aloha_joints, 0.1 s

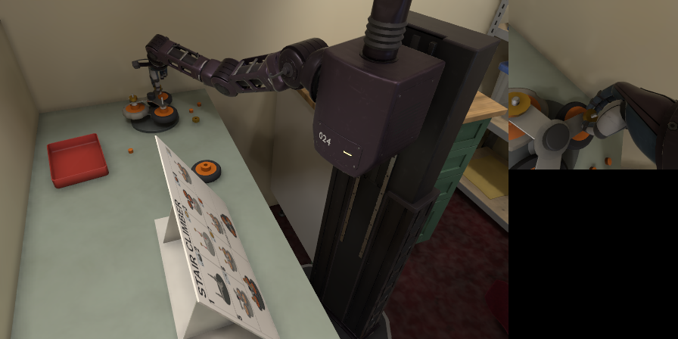R joints -1 58 58 49 5 -73 41, 168 -778 102, 0 1 -100, -26 -97 -1, 18, tips 14 25 104, 20 55 105, 5 56 105, -8 34 54, -18 33 49. Torso joints 707. Base. Camera 629 371 746, -47 -60 -65, -80 61 2
[-0.012, 1.016, 1.006, 0.864, 0.087, -1.276, 0.714, 0.23, 0.014, 0.025, 0.104, 0.020, 0.055, 0.105, 0.005, 0.056, 0.105, -0.008, 0.034, 0.054, -0.018, 0.033, 0.049, 0.707, 0.000, 0.000, 0.000]

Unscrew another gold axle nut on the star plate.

[-0.175, 1.002, 1.195, 0.876, 0.452, -1.138, 0.074, 0.03, 0.015, 0.050, 0.094, 0.018, 0.042, 0.101, 0.005, 0.042, 0.099, -0.008, 0.034, 0.052, -0.017, 0.034, 0.047, 0.707, 0.000, 0.000, 0.000]
